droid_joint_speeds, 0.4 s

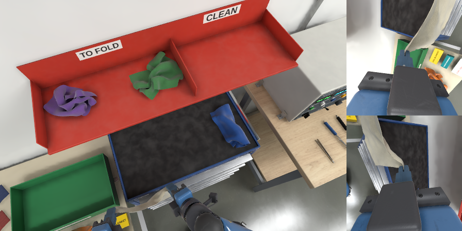R joints -50 15 114 -21 -88 -53, 487 144 216, 67 24 -71, 73 0 69, 2. L joints 35 3 131 31 -98 -113, 487 360 217, 69 -14 -71, -72 -1 -69, 2. Torso joints 841. Base. Camera 390 156 991, 42 -14 -90, -37 -93 -2

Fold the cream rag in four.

[0.17, 0.12, -0.25, 0.13, 0.13, -0.07, 1.00, -0.16, 0.16, -0.28, -0.12, 0.11, 0.05, 1.00, 0.000, 0.000, 0.000, 0.000]
